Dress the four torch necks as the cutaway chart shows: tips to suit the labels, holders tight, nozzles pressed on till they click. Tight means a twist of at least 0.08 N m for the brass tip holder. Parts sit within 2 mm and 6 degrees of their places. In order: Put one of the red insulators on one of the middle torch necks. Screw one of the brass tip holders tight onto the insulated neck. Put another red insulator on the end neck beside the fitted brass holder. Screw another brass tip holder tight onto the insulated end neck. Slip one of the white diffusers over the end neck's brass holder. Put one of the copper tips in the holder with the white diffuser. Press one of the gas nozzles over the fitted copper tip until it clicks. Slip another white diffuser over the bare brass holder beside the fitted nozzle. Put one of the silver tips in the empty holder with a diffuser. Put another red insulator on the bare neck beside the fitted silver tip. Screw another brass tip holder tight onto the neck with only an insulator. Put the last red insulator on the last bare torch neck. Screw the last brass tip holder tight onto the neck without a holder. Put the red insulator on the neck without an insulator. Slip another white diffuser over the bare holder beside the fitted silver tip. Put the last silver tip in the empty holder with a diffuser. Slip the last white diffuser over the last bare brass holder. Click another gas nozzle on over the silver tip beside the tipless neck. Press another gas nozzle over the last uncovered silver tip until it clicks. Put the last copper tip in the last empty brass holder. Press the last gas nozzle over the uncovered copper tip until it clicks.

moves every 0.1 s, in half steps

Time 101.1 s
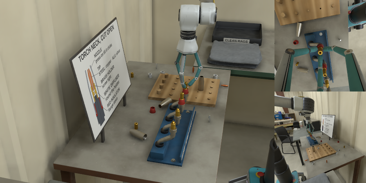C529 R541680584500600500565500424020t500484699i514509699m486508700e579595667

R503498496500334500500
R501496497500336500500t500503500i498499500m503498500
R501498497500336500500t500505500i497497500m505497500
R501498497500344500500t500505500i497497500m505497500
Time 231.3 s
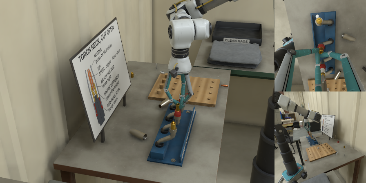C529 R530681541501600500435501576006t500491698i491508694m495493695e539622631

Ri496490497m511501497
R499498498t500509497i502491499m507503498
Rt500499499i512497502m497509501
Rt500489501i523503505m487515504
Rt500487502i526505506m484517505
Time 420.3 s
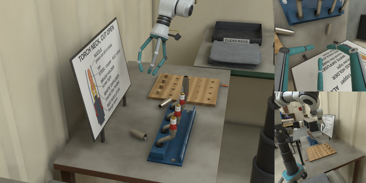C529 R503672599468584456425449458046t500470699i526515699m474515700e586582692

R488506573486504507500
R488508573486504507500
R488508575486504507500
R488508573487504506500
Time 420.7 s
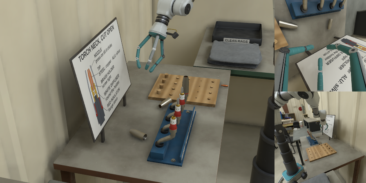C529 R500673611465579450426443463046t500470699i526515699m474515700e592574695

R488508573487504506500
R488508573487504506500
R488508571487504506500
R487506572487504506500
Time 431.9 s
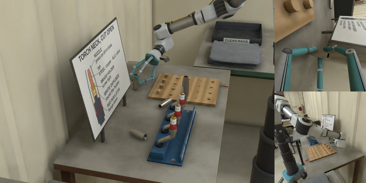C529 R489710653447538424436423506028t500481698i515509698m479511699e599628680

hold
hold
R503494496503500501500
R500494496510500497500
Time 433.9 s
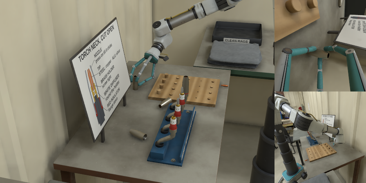C529 R489711652450552431432427494031t500479698i517510699m477512700e599619686

Rt500497500i503502500m499501500
Rt500491500i509505500m494504499
Rt500490501i510505501m494505500
Rm496503500
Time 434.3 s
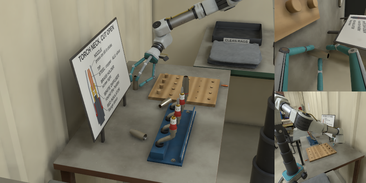C529 R489711652450552431432427494048t500470699i525515699m472516699e599619685

Rt500497501
hold
Rt500499500
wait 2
R509478509i501500500
R515458517
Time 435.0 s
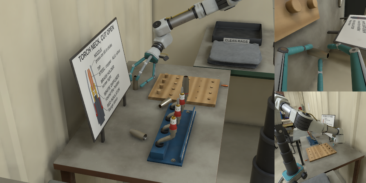C529 R489710652450552431432427495053t500467699i528516700m471517700e600619686

R514440520505500497500
R512434514513498496500
R504446504525494492500e491414531
R500462496538490486500e464398527
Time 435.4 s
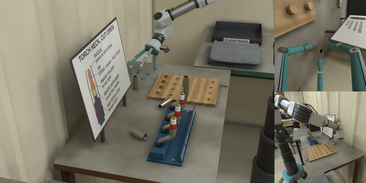C529 R491702655452559435430430488054t500467699i529516700m471517700e601607691

R496474488546486481500e446392518
R496480487551486481500
R496482487553484480500
R496482488550484479500
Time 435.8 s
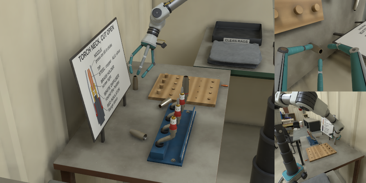C529 R491701654465579450425444464054t500467699i529516700m471517700e592590694

R495484489550484479500
R492486488551484477500t500502500i497499500m503499500
R490488489551484477500t500505500i495497500m505498500
R488488490551482477500i495497500m505497500
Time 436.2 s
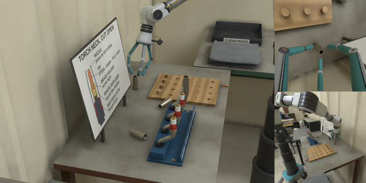C529 R491701654480593470424466445046t500470699i525514700m475515700e589594692

R487488488550482475500t500505500
R487490487547482474500i494497499m505497499
R483486484542484477500t500501500i499500500m501499500
R481484480535486480500
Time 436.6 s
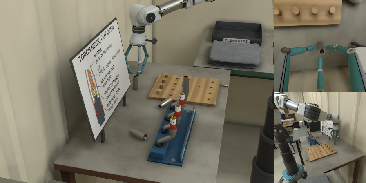C529 R489700654495600492427491433038t500474699i521512699m478512699e581608685

R485484483524490486500
Rm499501500
hold
hold
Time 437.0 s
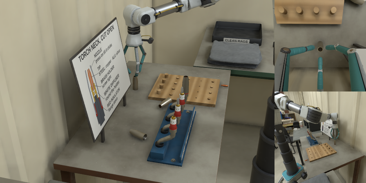C529 R487699653500600500429500430040t500473699i522513700m477513699e575613680

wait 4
R502498499
hold
hold
hold
R504518498
R504538498
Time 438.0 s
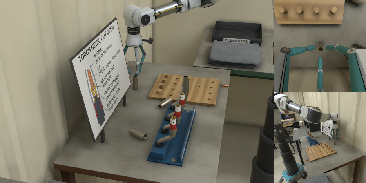C529 R487699653500600500429500430040t500473699i522513700m477513699e575613679

R504552498
R501552497t500502500i499499500m502499500
R501548497t500504499i494497498m505497498
R504540498t500501500i499499500m502499500
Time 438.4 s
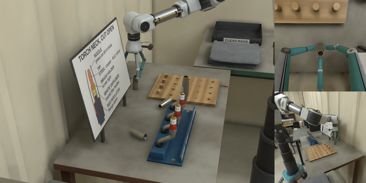C529 R487708653500600500429500430035t500475699i520512699m479512699e575617677

R504528498t500504499i495497499m505497499
Rt500500501i502501501m499501501
Rm498501501
Rt500501501i499499501m501500501
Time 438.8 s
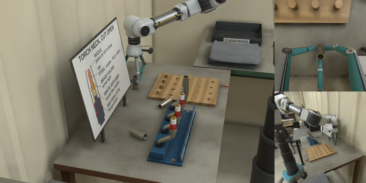C529 R487711653500600500429500430033t500476700i520511699m480512699e575619676

Rt500505500i496498500m504498500
Rt500506500i495497500
Rt500505500i495497500m504497500
Rt500505500i499500500m500499500
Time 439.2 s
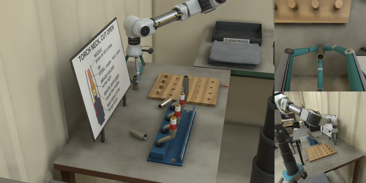C529 R487712653500600500429500430025t500482700i516509700m483510700e575619676

Rt500504499i495497498m504497499
Rt500510496i487492494m512493495
Rt500511496i483490494m516491494
R502494499t500511496i485491494
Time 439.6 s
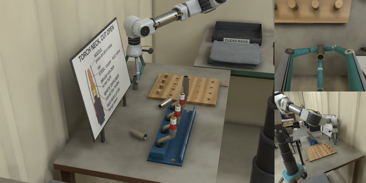C529 R487712653500600500429500430022t500484699i515509699m484509699e575619676

R502484499
R502472499
R501458497
R503448496
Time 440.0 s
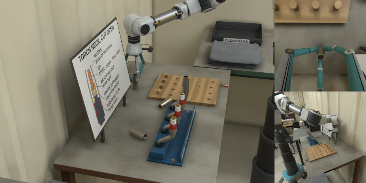C529 R487709653500600500429500430022t500484699i515509699m484509699e575618677

R503438496i484490494m517492494
R504438498t500513496i482489493m519491493
R504452498t500514495i480488492m521489492
R504470498t500515494i479487491m521488491
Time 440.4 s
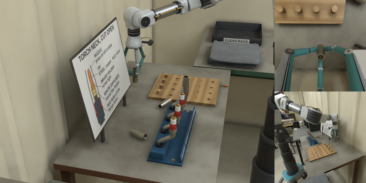C529 R487701653500600500429500430022t500484699i515509699m484510699e575614679

R504486498t500515495
hold
hold
hold
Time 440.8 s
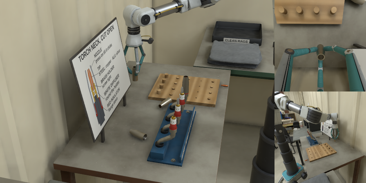C529 R487699653500600500429500430021t500484699i515509699m485510699e575613679

R513478482
R525460461
R544444431i478488491
R559438408
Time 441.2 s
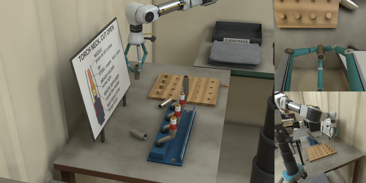C529 R491694646500600500429500430021t500484699i515509699m485510699e576611681

R569436387498500501500
R571438377
R568440372
R563444366
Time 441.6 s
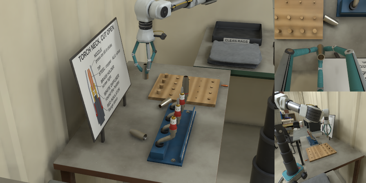C529 R501684628499600500429499430021t500484699i515509699m485509699e577610682

R556448362
R552450358
R549452357498500501500
R546452356e441526445
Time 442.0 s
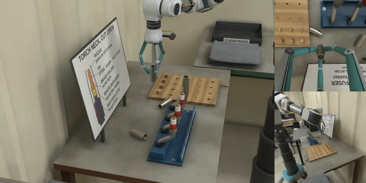C529 R509677606499600499429498430021t500484699i515509699m485509699e571618675

R544452355e428502446
R544452355e415478446
R544454355e409464443
R545454357e407458435
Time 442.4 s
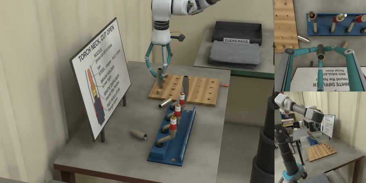C529 R515670583498600499429498430021t500484699i515509699m485509699e558617665

R545454357497500499500e407454426
R545454357e407450417
R545454357498500501500t500514495m522489491e410448409
R546454359e415450397
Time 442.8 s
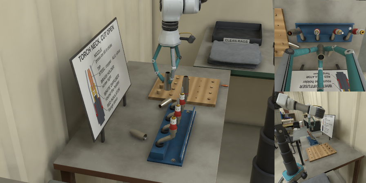C529 R522663560498600499429497430021t500484698i515509699m485510699e543611651

R543460371e427446403
R539470386498500501500e443456412
R537492417
R531514446
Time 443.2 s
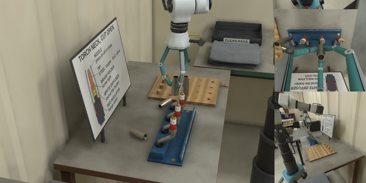C529 R528660543497600498429497430021t500484698i515509699m485510699e532604635

R523534470
R513542487
R508534494
hold
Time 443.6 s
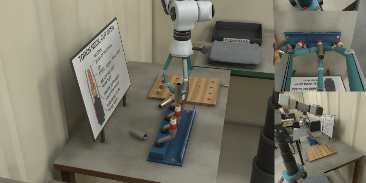C529 R530666541498600498429497430021t500484698i515509699m485510699e532607633

R504506498
hold
hold
hold
R502498499t500523492i466482484m533481484
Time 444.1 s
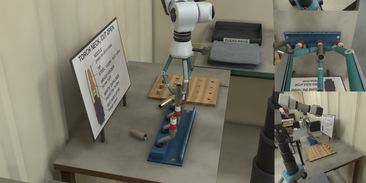C529 R530667541498600498429497430021t500485698i515509699m485510699e533608633

R502502499t500535485i453474473m546474473
R502504499499500498500t500535484i452474472m547473472
R502508499i452473471
R502510499m547473471
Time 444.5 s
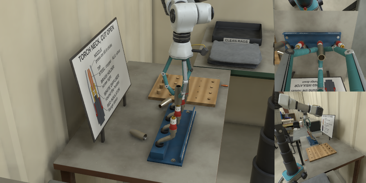C529 R529668541498600497429497430020t500486698i514510699m485510699e533608633

R502512499m548473471
R502512499
R502512499
R504512498
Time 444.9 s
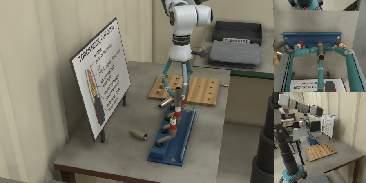C529 R529670541499600497429497430020t500486698i514510699m485510699e533609633

R504512498
R504512498
R504512498
R504512498
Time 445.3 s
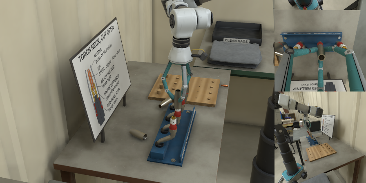C529 R529672541498600497429497430020t500486698i514510699m485510699e534610633

R504512498
R503512496
R501512497
R501512497
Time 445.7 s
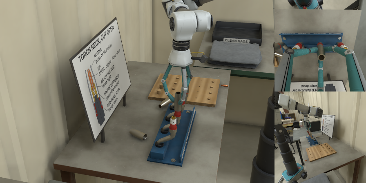C529 R529674541499600497429497430020t500486698i514510699m485510699e534611633

R502512499t500533486
R502512499
R504512498
R504514498
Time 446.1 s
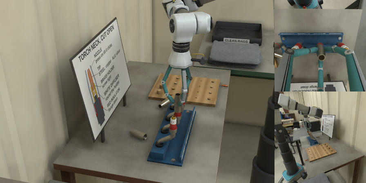C529 R529676541498600497429497430020t500486698i514510699m485510699e535612634

R504516498
R502516499
R502516499
R504518498
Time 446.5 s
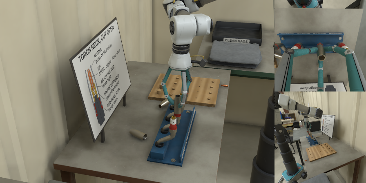C529 R529678541498600497429497430020t500486698i514510699m485510698e535613634

R504522498
R504524498500500500500
R504526498
R504522498
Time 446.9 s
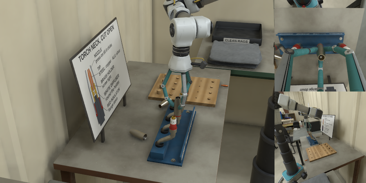C529 R529680541498600497429496430020t500485698i514509699m485510698e536614634

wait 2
Rt500536484i454472473m545473474
hold
R501498497500500500500
hold
